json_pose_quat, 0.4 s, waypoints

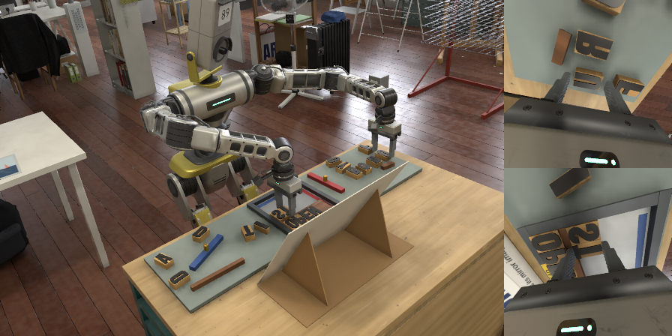R 475 -40 47, 0 0 -100, -100 0 0, 50. L 456 449 45, 0 0 -100, -100 -3 0, 64. Base. Camera 1405 -774 904, -71 48 -51, 60 79 -10
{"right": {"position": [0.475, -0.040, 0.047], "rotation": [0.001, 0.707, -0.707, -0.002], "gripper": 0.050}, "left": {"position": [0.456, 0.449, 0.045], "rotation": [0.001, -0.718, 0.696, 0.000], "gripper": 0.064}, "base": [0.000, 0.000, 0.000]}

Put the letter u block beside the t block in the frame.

{"right": {"position": [0.475, -0.041, 0.045], "gripper": 0.042}, "left": {"position": [0.456, 0.449, 0.042]}}
